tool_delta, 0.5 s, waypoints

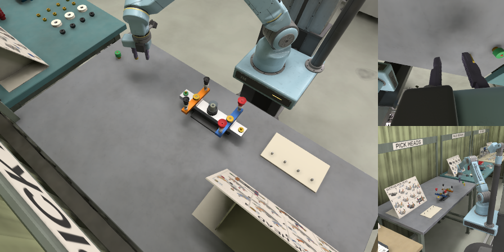R -168 680 724, 1 100 1, -99 1 16, 37. Base. Camera 775, 1 86 50, 100 -1 0

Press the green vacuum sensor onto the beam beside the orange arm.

R435642541499500500500 B500500500
